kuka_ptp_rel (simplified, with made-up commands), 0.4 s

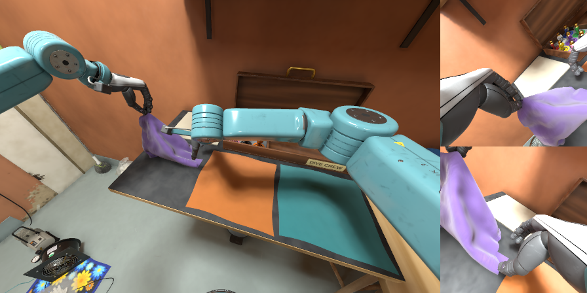R joints 98 10 -89 96 -132 81 -74, 559 59 68, 6 29 -96, 98 -20 0, 56, tips 15 11 124, 21 82 126, 4 82 125. L joints 106 49 -78 91 81 -62 16, 634 222 181, 12 -5 -99, -88 46 -13, 0, tips 16 -42 122, 21 -55 125, 5 -53 123. Torso joints 227. Base. Head -3 43. Camera 185 -4 426, 73 -4 -68, -5 -100 0

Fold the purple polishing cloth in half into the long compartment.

R: PTP_REL {A1 -1.69, A2 3.19, A3 1.05, A4 4.66, A5 -3.15, A6 -2.69, A7 4.15}
R: GRIP(56.2)
L: PTP_REL {A1 2.77, A2 0.61, A3 1.65, A4 3.89, A5 -0.37, A6 -1.56, A7 4.05}
L: GRIP(0.2)
